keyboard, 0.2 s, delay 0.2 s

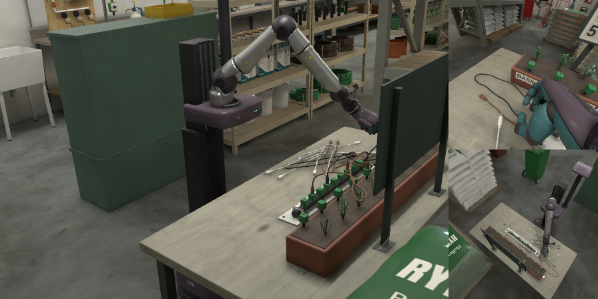R 591 720 1875, 24 90 35, 81 2 -59, 6, tips 18 31 106, 18 62 108, 7 43 75, -10 40 66, -21 39 59. Base. Camera 845, -2 38 93, 100 6 0

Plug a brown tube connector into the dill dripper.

> d23 f26 w23 k1 e3
